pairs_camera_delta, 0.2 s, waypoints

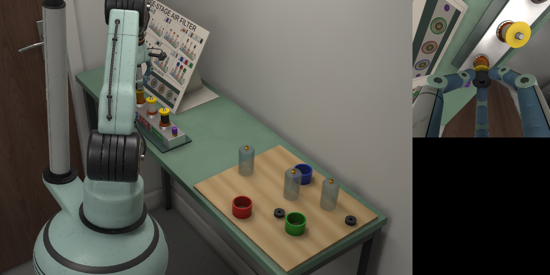R -220 -176 1976, 1 81 58, -75 39 -54, 23, tips 0 -18 147, 18 10 147, -17 11 147. Base. Camera 1991, -1 -81 -59

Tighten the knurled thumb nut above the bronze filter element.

position x=+0 y=+0 z=+0 rotation rx=+0.3 ry=+22.9 rz=+16.1 grip=-15 thumb thumb_x=+0 thumb_y=+13 thumb_z=-6 index index_x=-17 index_y=-8 index_z=-9 middle middle_x=+16 middle_y=-12 middle_z=-9 | base forward=+0 left=+0 turn_left=+0.0
